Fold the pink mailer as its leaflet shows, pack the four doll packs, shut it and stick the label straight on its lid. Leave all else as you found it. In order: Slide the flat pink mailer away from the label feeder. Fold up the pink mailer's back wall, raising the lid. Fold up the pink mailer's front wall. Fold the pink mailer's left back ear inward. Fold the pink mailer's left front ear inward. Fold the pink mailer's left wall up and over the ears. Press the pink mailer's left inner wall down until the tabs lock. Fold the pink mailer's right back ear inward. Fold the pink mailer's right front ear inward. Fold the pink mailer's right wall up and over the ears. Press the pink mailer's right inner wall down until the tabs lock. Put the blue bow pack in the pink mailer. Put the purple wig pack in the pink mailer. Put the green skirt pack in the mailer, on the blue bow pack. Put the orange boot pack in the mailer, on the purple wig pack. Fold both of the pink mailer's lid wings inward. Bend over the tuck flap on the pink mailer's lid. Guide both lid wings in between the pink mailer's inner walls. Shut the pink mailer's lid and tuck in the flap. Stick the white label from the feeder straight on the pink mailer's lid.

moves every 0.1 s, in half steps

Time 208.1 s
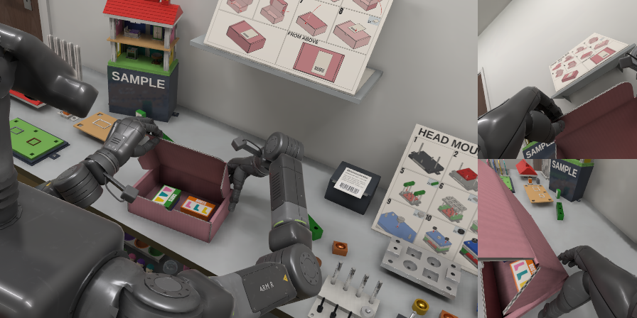C536 R515684464466590475467514593096t515490624i521603625m504603626r487604621l472602604e544656380 L471645459546539580486592463000t516459623i521446625m505447626r488445621l473451609e378687414

L495562491557500478500m500511495e442522446
L500564500556500480500e459508470
L503558504554500479500e484502488
L506550507549502481500e504500502
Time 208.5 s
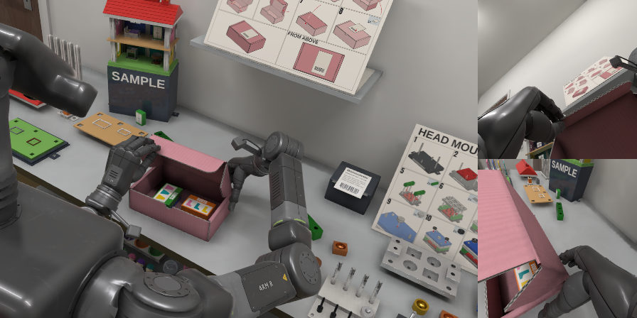C536 R515684465466590475467514593096t515490624i520604625m504603626r487604621l472602604e544656380 L470653460548506588498600494000t515460624i520447625m504447626r488446621l473451609e370690406

L507542508543502485500
L508532511532502489500t502487495i500507497m500508496r500501500
Ri501499501 L506520507519502493500t501495498i500502499m500503499
Lt500500499i500499500m500499500r500499500
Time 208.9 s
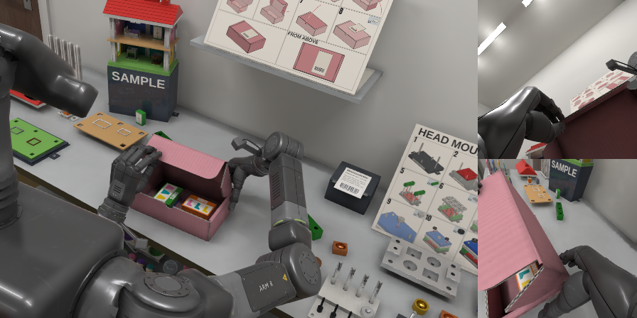C536 R515684465466590475467514593096t515490624i520604625m504603626r487604621l472602604e544656380 L471658461548481585507598518000t515462624i521447625m503447626r488446621l473451609e372689409

Lt500501500i500498500m500498500r500498500l500498500
Ri501498501 Lt500501500i500498500m501498500r500497500l500497500
Ri502499501 Lt500502500i500498500m501498500r500497500l500496500
Lt500505500i500495500m501494499r500494500l499493500
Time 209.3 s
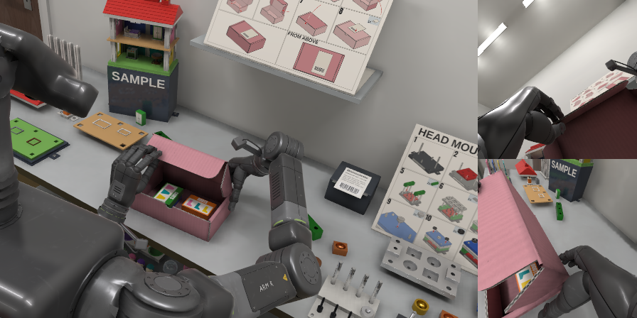C536 R515684465466590475467514594096t515490624i520603625m504603626r487604621l472602604e544656380 L471658461548481585507598518005t514463624i521443625m504442627r488443621l473447609e372689409

Li500494500m500493499r500494500l500489500
Li500495499m500494498
Li500497499l500493500
Lt501503500i500497499m500497498r500497500l500495500
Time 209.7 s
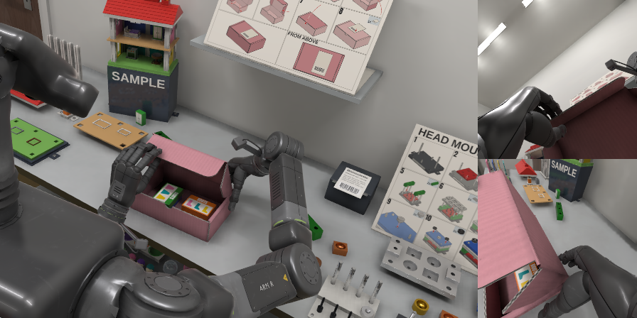C536 R515684465466590475467514594096t515490624i521602625m504603626r487604621l472602604e544656380 L471658461548481585507598518016t514467624i521436625m504435625r488437622l473437609e372689409

L496502489t501504500i501497500r500496500l500496500
L488502479t500505500i501496500m500496499r499495500l500495500
L480500464t500509501i501491500m500491500r500491500l500491500
Ri500502499 L476494458498500499500t500514500i500486499m500486499r500486499l500486500
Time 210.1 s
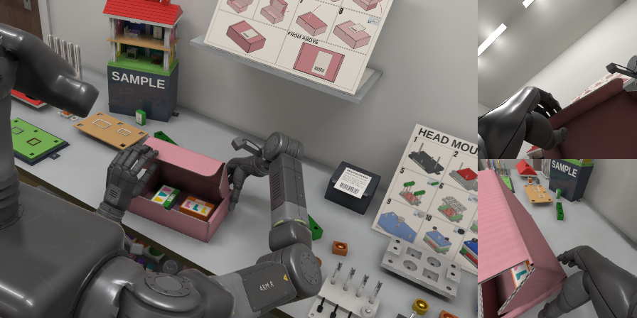C536 R515684465466590475467514593096t515490624i522600626m504603626r487604621l472602604e544656380 L469659457549481585507598518032t515474624i522427625m504427624r487427622l472429609e370690408

L482476458484498506500t500517500i500480499m500480499r500479498l500485500
Ri499503499 L494456466466500511500i499483499m500483499r500482498
L508446477452500517500i499493500m500495501r500493500e511528443
L517450488447502519500i500503501m500504502r500503501l500497500e539532450
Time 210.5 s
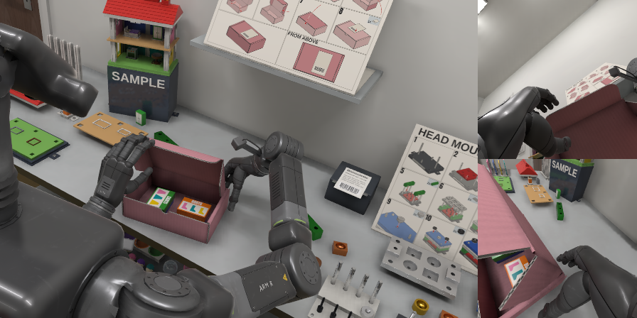C536 R515684465466590475467514593096t515490624i521601626m504603626r487604621l472602604e544656380 L469652451549506587499600494064t515489624i521410624m504411624r487410620l472416609e368693400

L522452495444502520500i500507501r500507501e565526475
L525456503442502519500m500504501r500505501e582508519
L529458509441502521500e603492549
L534462516433502524500m500501500e622466583
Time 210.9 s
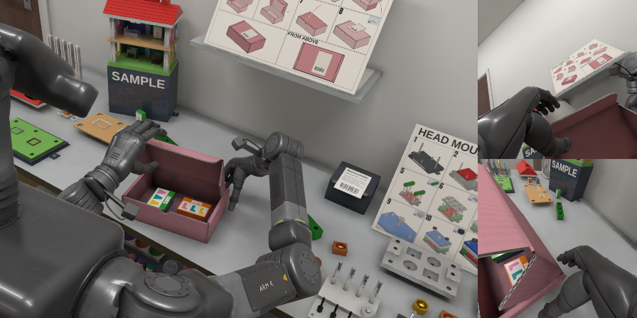C536 R515684465466590475467514593096t515490624i521602626m504603626r487604621l472602604e544656380 L474646453546545577487589456059t515490624i521416625m504416625r487416622l472414609e382695401

L539462521427504527500e635430617
L543462525422504529500e625386641
L543464531421504531500e605358638
L539466534424502530500e580350616
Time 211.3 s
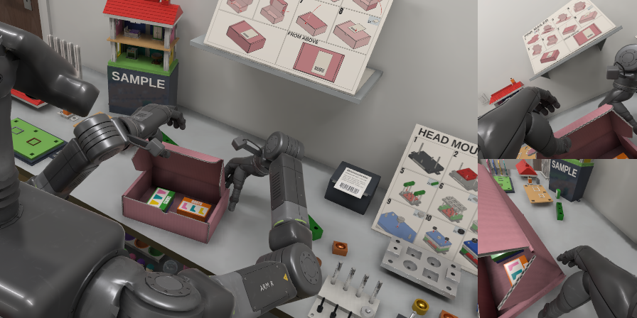C536 R515684465466590475467514593096t515490624i521602626m504603626r487604621l472602604e544656380 L481641457537580547473558423058t515490624i521416625m504416625r487416622l472414609e406677425

L533472533430502526500e556362587
L530478534431502525500e540372565
L530484534432502523500e530380549
L531488532431502525500e526380539
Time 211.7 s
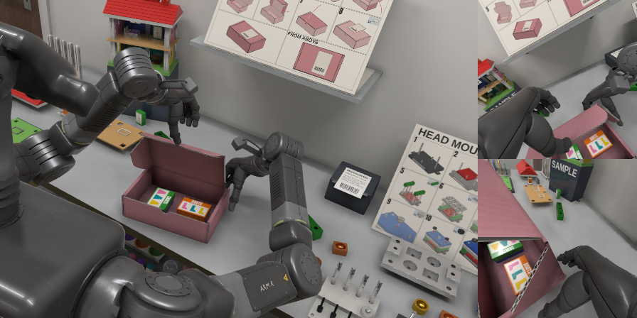C536 R515684465466590475467514593096t515490624i521602626m504603626r487604621l472602604e544656380 L487638462522598504466511407058t515490624i521416625m504416625r487416622l472414609e415651439

L533496529428502526500e524380529
L530508525431500525500e525390516
L526518519433500524500e531404504
L524528516440500520500e541420493
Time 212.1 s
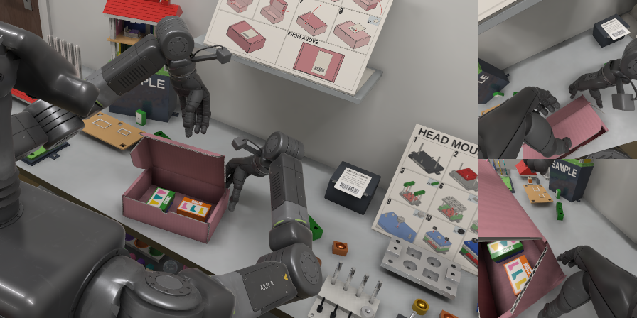C536 R515684465466590475467514593096t515490624i521602626m504603626r487604621l472602604e544656380 L493639465503589454468457416058t515490624i521416625m504416625r487416622l472414609e420630443

L519538516448500517500e548438483
L515544516461500512500e545454479
L506532510479500508500e530474483
hold
